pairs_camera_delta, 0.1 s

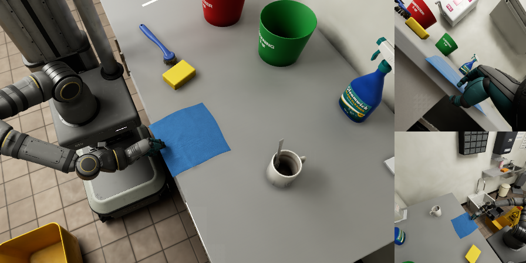R -120 56 933, 57 16 81, 72 -58 -38, 15, tips 13 20 105, 13 59 105, 5 37 62. Camera 842, -2 -48 -88

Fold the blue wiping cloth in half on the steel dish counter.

position x=+0 y=+6 z=-3 rotation rx=+5.4 ry=+10.1 rz=-5.7 grip=-2 thumb thumb_x=+0 thumb_y=+0 thumb_z=+0 index index_x=+0 index_y=-4 index_z=-1 middle middle_x=+0 middle_y=+0 middle_z=+0
